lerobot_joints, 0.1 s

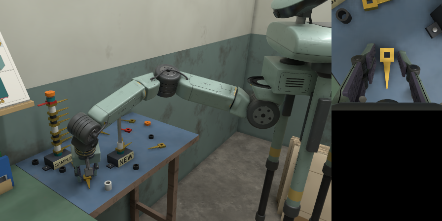R joints 8 105 -107 74 -91 94 -53, 821 188 29, 19 -39 -90, -90 -44 0, 39. Torso joints 592. Base. Camera 481 966 608, 9 -92 -39, -99 -11 3
{"j1.pos": 7.6, "j2.pos": 104.9, "j3.pos": -107.3, "j4.pos": 74.0, "j5.pos": -91.2, "j6.pos": 93.8, "j7.pos": -52.8, "grip.pos": 32, "t1.pos": 592.0, "forward.pos": 0.0, "left.pos": 0.0, "turn_left.pos": 0.0}

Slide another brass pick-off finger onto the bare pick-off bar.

{"j1.pos": 7.6, "j2.pos": 104.7, "j3.pos": -107.4, "j4.pos": 74.0, "j5.pos": -91.3, "j6.pos": 93.7, "j7.pos": -52.7, "grip.pos": 14, "t1.pos": 592.0, "forward.pos": -0.1, "left.pos": 0.0, "turn_left.pos": 0.0}
